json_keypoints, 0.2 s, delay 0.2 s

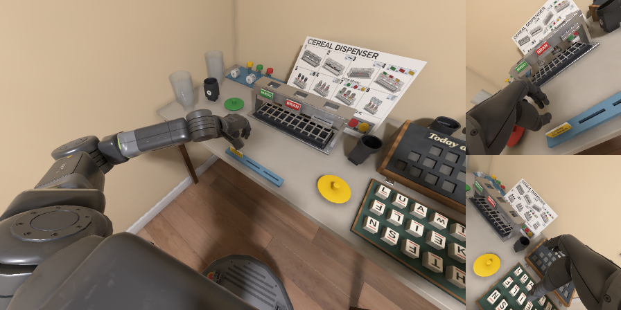R 433 -258 304, 17 2 -98, 98 8 18, 96, tips 15 -12 123, 21 106 124, 4 106 125, -13 107 122, -28 104 102. L 505 209 82, 24 -6 -97, -94 24 -25, 15, tips 15 -32 124, 24 -62 125, 6 -62 125, -10 -40 66, -21 -39 60. Base. Head 26 48. Camera 104 34 545, 54 29 -79, 43 -90 -4
{"right": {"points": [412.3, -260.7, 422.5, 376.2, -262.8, 294.2, 490.1, -253.3, 314.5], "thumb": [14.9, -12.0, 123.1], "index": [21.1, 105.7, 124.2], "middle": [3.9, 106.3, 125.3], "ring": [-12.5, 106.7, 121.6], "little": [-28.2, 104.4, 102.2]}, "left": {"points": [475.4, 216.1, 198.3, 488.2, 213.2, 77.7, 521.0, 204.9, 86.5], "thumb": [15.3, -31.9, 124.2], "index": [23.5, -61.9, 125.0], "middle": [6.2, -61.6, 125.0], "ring": [-9.7, -40.1, 66.1], "little": [-21.1, -38.7, 59.9]}, "base": [0.0, 0.0, 0.000], "head": [0.449, 0.832]}

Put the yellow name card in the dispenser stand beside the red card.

{"right": {"points": [411.9, -260.5, 422.7, 375.9, -262.5, 294.4, 489.7, -253.1, 314.7]}, "left": {"points": [445.4, 235.8, 179.0, 459.6, 232.2, 58.6, 492.2, 223.6, 67.8], "thumb": [15.4, -32.0, 124.2], "index": [23.5, -62.0, 125.0], "ring": [-9.8, -40.5, 65.9], "little": [-20.8, -38.6, 59.9]}}
